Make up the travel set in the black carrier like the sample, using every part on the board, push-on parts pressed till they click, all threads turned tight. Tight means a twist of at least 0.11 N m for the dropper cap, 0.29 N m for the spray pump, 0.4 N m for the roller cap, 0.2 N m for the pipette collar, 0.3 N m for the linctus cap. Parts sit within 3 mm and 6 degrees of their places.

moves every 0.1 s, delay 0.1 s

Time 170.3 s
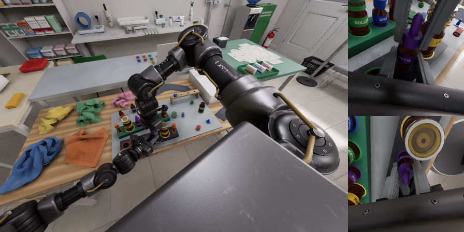C551 R473637334500600500563500423024e518540363 L474645336549531581586499448031e390613240 E464551

R500500500500546500500
R501500500500538500500
R501500500500530500500
R500500500500522500500
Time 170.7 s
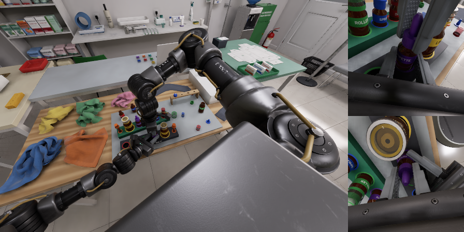C551 R473637334500600500517500401024e519542363 L474645336549531581586500448031e390613240 E464551

R500500500500516499500
R500500500500512499500
hold
hold
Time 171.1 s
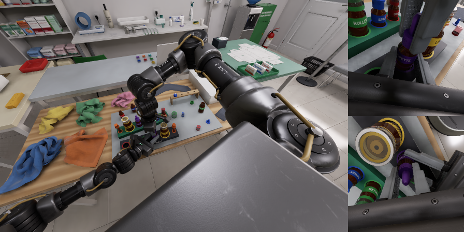C551 R473637334501600500497500400024e519543363 L474645336551531581585500447031e390613241 E464551

hold
R499500500500502500512 L499500500500498500510
hold
hold
hold
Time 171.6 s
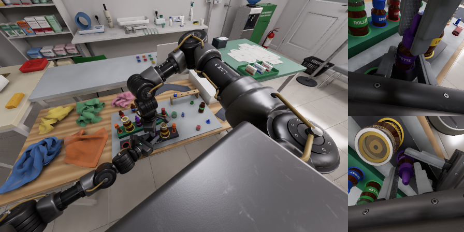C551 R473637334501600500496500400036e519543363 L474645335550531581585500448041e390613240 E464551

hold
hold
R501493500e501491500
R501480500e504479500
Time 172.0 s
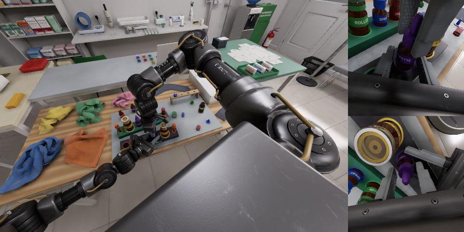C551 R473636334501600500496500400036e519542363 L474645335549531581586500448041e390613240 E464551

R503469502500501500520e509469500
R507464504500502500500e515465500
R516467511500507500500e523463500 L498497496
R527479519500516500500e535474504 L493495488
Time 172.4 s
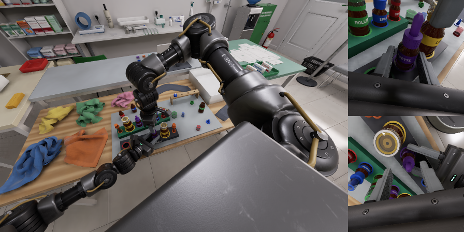C551 R476623336500600500491500400056e524529363 L474645335549531581586500448041e390613240 E464551

R539490527500524500500e548488508 L487493481500500500507
R547497533500528500500e557499509 L483493477
R551499536500530500500e563504507 L479492477
R552500537500530500500e563506503 L475493477
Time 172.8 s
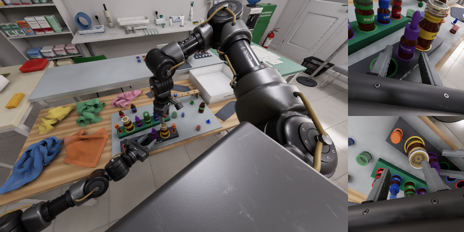C551 R494621349500600500455500411056e546526366 L467642326549531582586500448048e382611232 E464551

R552500537500530500500e563507499 L471494478
R552500537500530500500e561508495 L470495478
R551500536500529500500e556507491 L473495480
R552500537500530500500 L476496483
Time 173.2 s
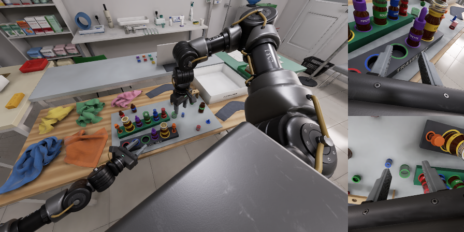C551 R512621362500600500426500433056e566529366 L457640318549531582586500449048e375607223 E464551

R552500537501530500500 L483497489
R551500537501529499500 L493499495
R550501536500529499500
R548503534500529500500e531508487
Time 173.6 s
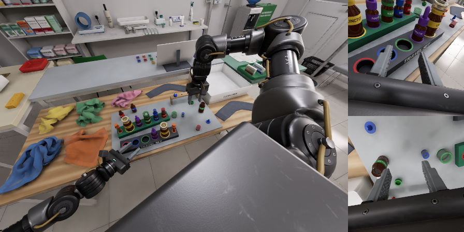C551 R536620379500600500403500475056e590534359 L451639314549531581586500448048e370604217 E464551

R539509528501524500500 L500500500
R527518520501516500500
R515525511500508499500
R506526506
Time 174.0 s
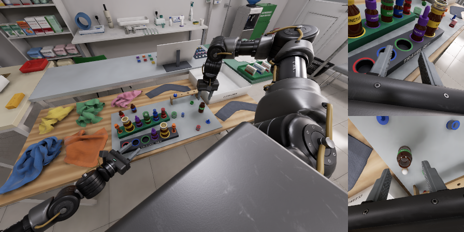C551 R548627388499600500400499500056e596538357 L451639314549531581586500448048e370604217 E464551

R501520502
R500510500501500500500
hold
hold
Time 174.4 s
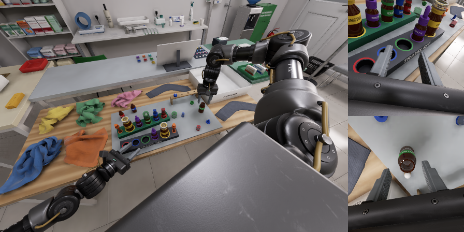C551 R549633389500600500400500500056e595541357 L451639314549531581586500448048e370604216 E464551

hold
hold
hold
R499509500
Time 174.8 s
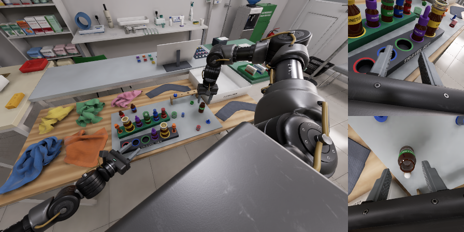C551 R549633389500600500400500500056e596541357 L451639314549531581586500448048e370604216 E464551

R498518499
R499525499
R499525500500499500500
R500524500
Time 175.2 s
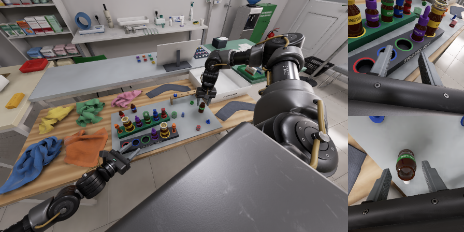C551 R548642388500600500400500500056e593544359 L451639314549531581586500448048e370604216 E464551

R500521500e498515502
R500512500
R500504500
hold
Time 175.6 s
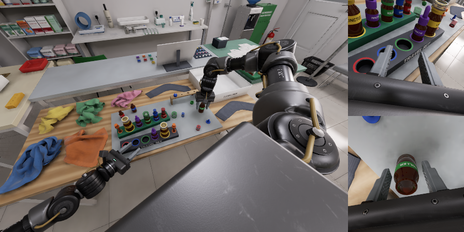C551 R548647389500600500400500499056e593548359 L451639314549531581586500448048e370604216 E464551

R500500499500500500474
hold
R500501500
hold
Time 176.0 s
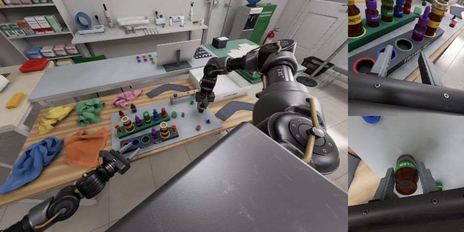C551 R548647389500600500400500499037e593548359 L451639314549531581586500448048e370604217 E464551

hold
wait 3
R500487500
R500472500
R500454500
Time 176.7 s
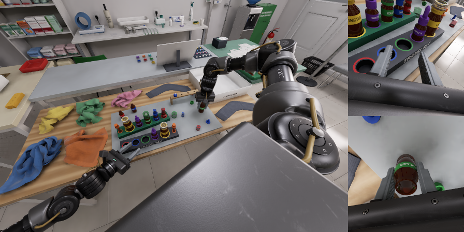C551 R548646388500600500400500499037e593548359 L451639314549531581586500448048e370604216 E464551

R500444499
R497441497e504474495
R493449495500499500500e498471497
R483462489500492500500e491471500
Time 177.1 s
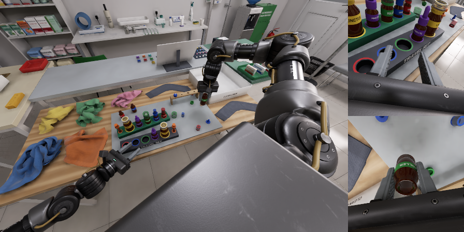C551 R547623388499600501400499499037e597537356 L451639314549531581586500448048e370604217 E464551

R473477482499483499500e485476504
R461489474500476499500e476483509
R451496468500472500500e468487512
R447499465499471500500e461490514
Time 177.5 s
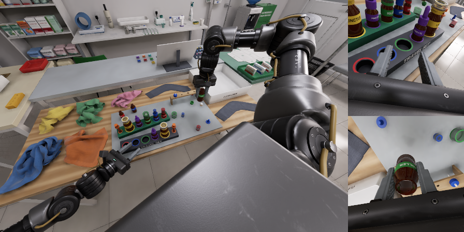C551 R538614381500600501402500479037e591530358 L451639314549531581586500448048e370604216 E464551

R446500464499470500500e456490514
R446500464499470501500e453490512
R446500464500470501500e447488509
R446500464500470500500
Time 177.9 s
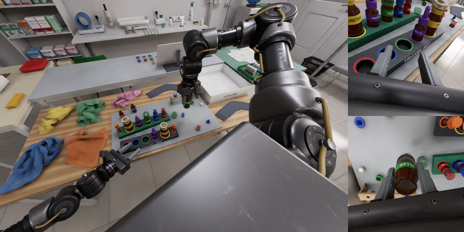C551 R513614365500600500423500436037e567524364 L451639314549531581586500448048e370604216 E464551

R447499464500470500500
R445499463499469501500
R446499465499470501500e440493496
R446500464500470500500e437493492
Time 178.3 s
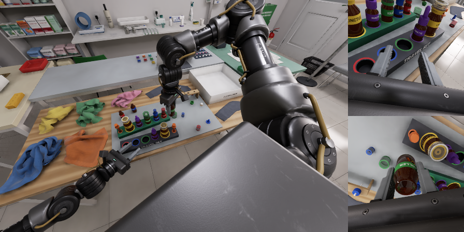C551 R491614350500600500457500410037e542521364 L451639314549531582586500448048e370604216 E464551

R447500465500471500500e438494487
R448501465500471500500e441496484
R452503468500472501500
R462511474500477501500
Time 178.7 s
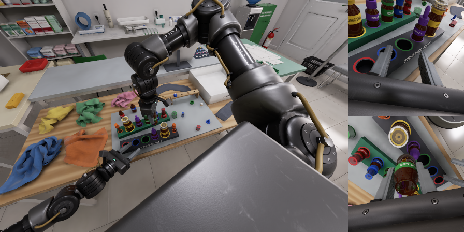C551 R470614336500600500498500400037e518520358 L451639314549531582586500448048e370604217 E464551

R474520483500485501500
R486528491
R494532497500498500500
R499533499
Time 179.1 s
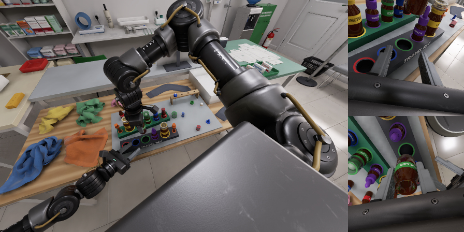C551 R460622329500600500516500401037e509525356 L451639314549531582586500448048e370604217 E464551

R500534500
R500530500
R501526500
R501515500
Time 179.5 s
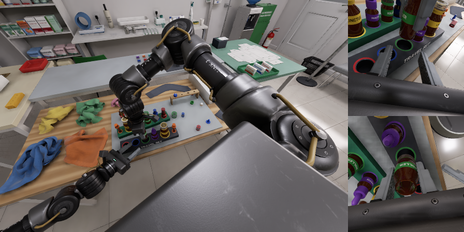C551 R460636329500600500516500401037e505538357 L451639314549531581586500448048e370604216 E464551

hold
hold
hold
hold
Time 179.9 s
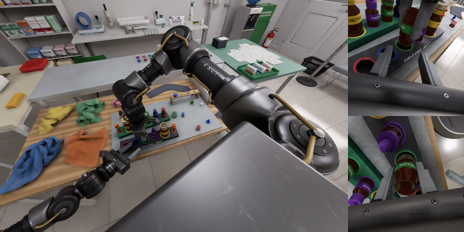C551 R460639329500600500516500401037e505539357 L451639314549531581586500448048e370604217 E464551

R500500500
R500502500
R500504500
R500506501
R500506501
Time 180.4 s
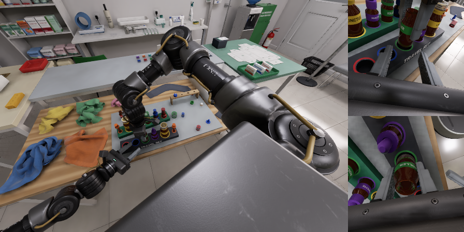C551 R460640329500600500516500401037e505540357 L451639314549531581586500448048e370604217 E464551

R500506500
R500506499
R500506499
R500505500
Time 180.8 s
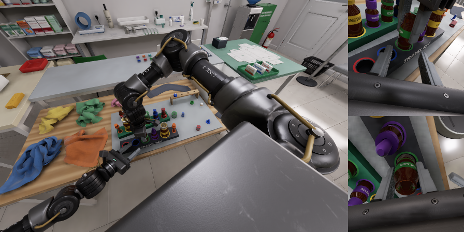C551 R460643329500600500516500401037e504542357 L451639314549531581586500448048e370604217 E464551

R500505500
R500506500
R500506500
R500504500
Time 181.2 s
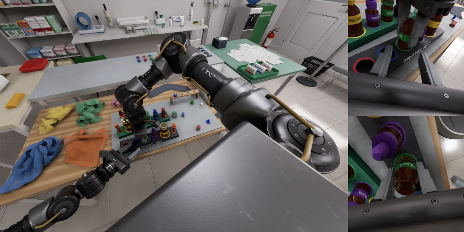C551 R460645329500600500516500401037e504544357 L451639314549531581586500448048e370604217 E464551

hold
hold
R500501500500500500512
hold
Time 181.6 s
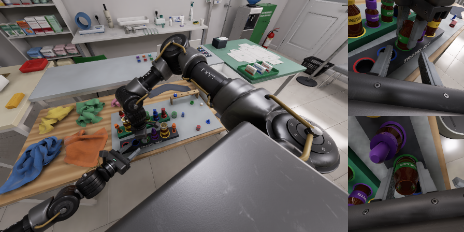C551 R460646329500600500516500401037e504545357 L451639314549531581586500448048e370604217 E464551

hold
hold
R500496500
R500484500
R500469500
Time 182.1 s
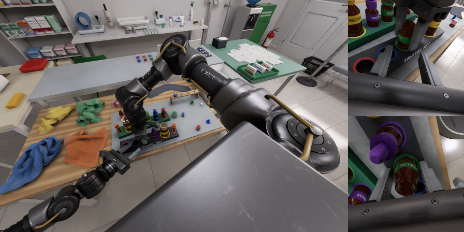C551 R460646329500600500516500401049e504545357 L451639314549531581586500448048e370604216 E464551

R501455500
R504448502500501500497
R510455509500506500500e520465503
R518468518500512500500e526475506
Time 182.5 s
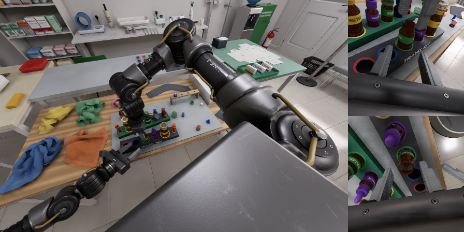C551 R461627330499600500515500401046e510529358 L451639314549531582586500448048e370604217 E464551

R528483530499521500500e539487513
R537493540499528500500
R544499546499532500500
R545500547500533500500
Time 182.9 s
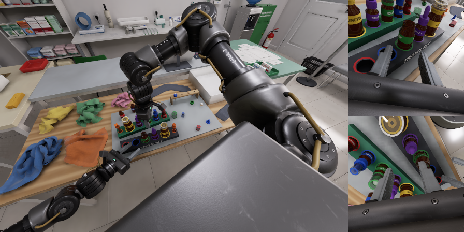C551 R473621343499600500483500401046e529527364 L451639314549531581586500448048e370604216 E464551

R546500547500534499500
R545500547500533499500e551503506
R545500548500533500500e551504503
R546500548501533500500e546504500
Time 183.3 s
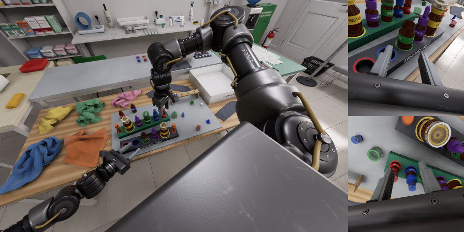C551 R489621360500600499444499417046e545529367 L451639314549531581586500448048e370604216 E464551

R546500547500533499500e541504498
R546500547500534499500
R544500547500533500500
R545500547501533500500
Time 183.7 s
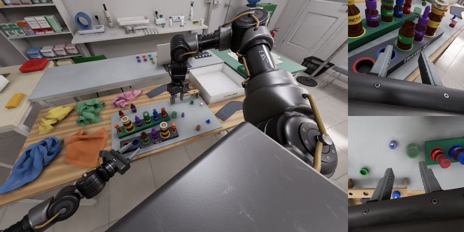C551 R510620382500600499410499457046e567532366 L451639314549531581586500448048e370604217 E464551

R545500547501533500500
R543502545500532499500e513505498
R536509537500528499500e505506500
R525517528501521499500
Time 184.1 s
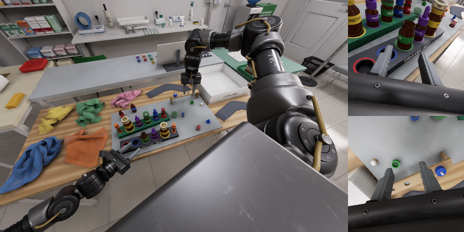C551 R526621399499600499400499497046e573534365 L451639314549531581586500448048e370604216 E464551

R515526517501512500500
R507531509501504500500
R503535503
R499534500
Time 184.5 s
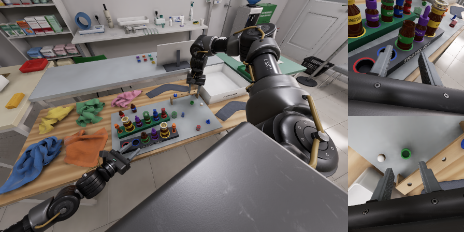C551 R534632408500600500402500517046e572542366 L451639314549531581586500448048e370604216 E464551

R498531499
R499526500
R500515500e500513501
hold
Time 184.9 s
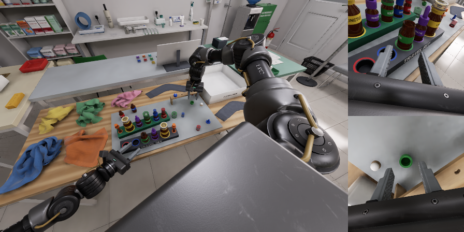C551 R534645408500600500401500517046e571548367 L451639314549531581586500448048e370604216 E464551

hold
hold
R500501500
R500507500
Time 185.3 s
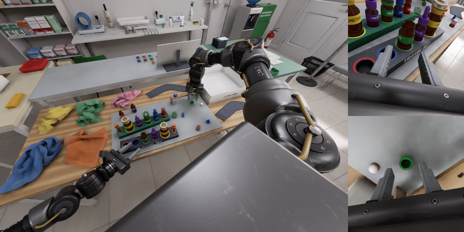C551 R534645408500600500401500517046e571549367 L451639314549531581586500448048e370604217 E464551

R500514500
R500517500
R499516500
R499510500
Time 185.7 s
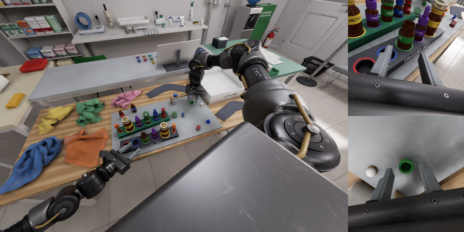C551 R534650408500600500401500517046e570553367 L451639314549531581586500448048e370604216 E464551

hold
hold
R500499499500500500471
R500500500
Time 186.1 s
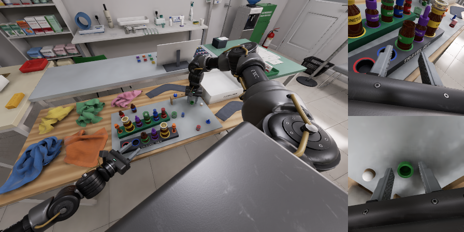C551 R534652408500600500401500517046e569553367 L451639314549531581586500448048e370604217 E464551

hold
hold
hold
hold
R500486499
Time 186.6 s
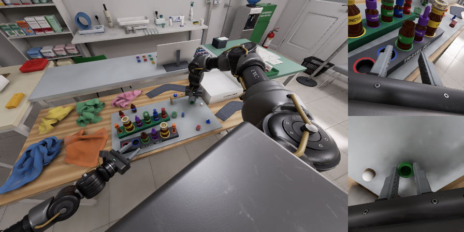C551 R534652408500600500401500517027e569553367 L451639314549531581586500448048e370604217 E464551

R500470499
R500451500
R500442499e507467497
R495445494500498500500
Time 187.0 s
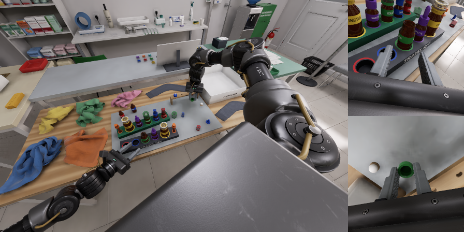C551 R533638408500600500401499517027e573544366 L451639314549531581586500448048e370604216 E464551

R489457487500493500500
R478474476499484499500
R468486467499475499500e490482500
R459495458499469500500e484482501
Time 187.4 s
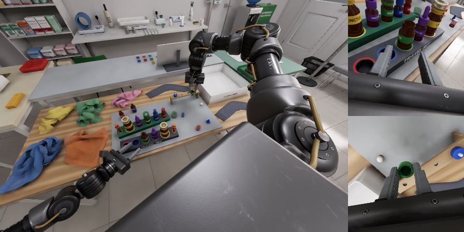C551 R527623401500600500400500501027e572536366 L451639314549531581586500448048e370604216 E464551

R455498453500466500500
R453500450500466500500
R453500451499466500500
R454501452499466500500e462493503
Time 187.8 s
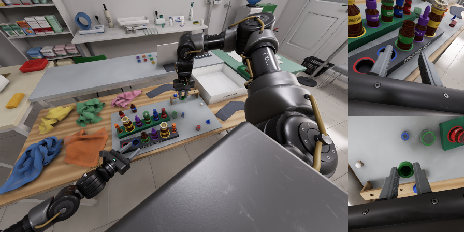C551 R509622382500600501410501456027e562532367 L451639314549531581586500448048e370604217 E464551

R453500451499465500500e458492502
R453499451500465501500e453492499
R452499450500466501500
R453500451499466500500
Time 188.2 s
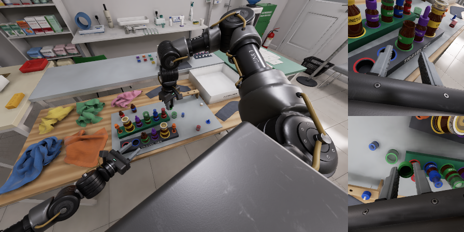C551 R490622361500600501443501418027e543529367 L451639314549531582586500448048e370604217 E464551

R453500451499466500500
R454500452500466500500e443495486
R455501452500467500500e443495482
R461504459500470500500e450499482
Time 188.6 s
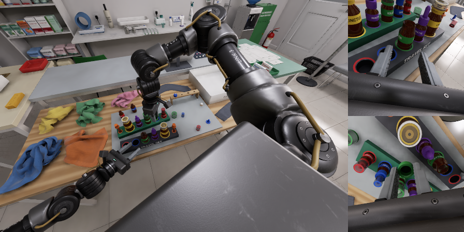C551 R471622341500600500488500401027e519527361 L451639314549531581586500448048e370604216 E464551

R469508468499476500500e461505485
R482516481500486501500e475511491
R492520491500495501500
R498515497
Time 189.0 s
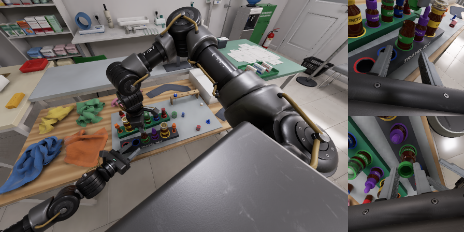C551 R460625330500600500516500401027e508529357 L451639314549531582586500448048e371604217 E464551

hold
R500501500
hold
hold
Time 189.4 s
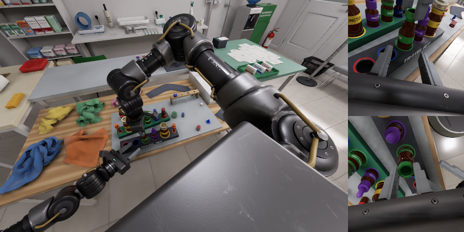C551 R459629329500600500516500401027e507532357 L451639314549531581586500448048e370604217 E464551

R501501500
R500503500
R500505500
R500506500
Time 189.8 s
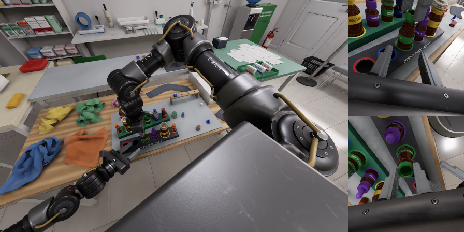C551 R459630329500600500516500401027e506533357 L451639314549531581586500448048e370604217 E464551

R500506500
R500506500
R500506500
R500506500
